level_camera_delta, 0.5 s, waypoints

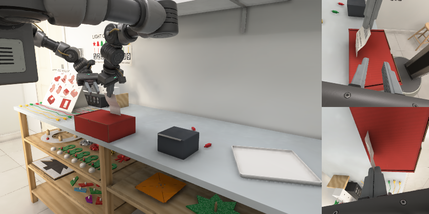R -236 164 974, -20 87 45, -57 27 -78, 0. L -332 164 1048, 47 57 -67, -82 0 -58, 28. Base. Camera 1149, 0 22 97, 100 -1 0

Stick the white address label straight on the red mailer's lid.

R476533468511501492500 L518518486
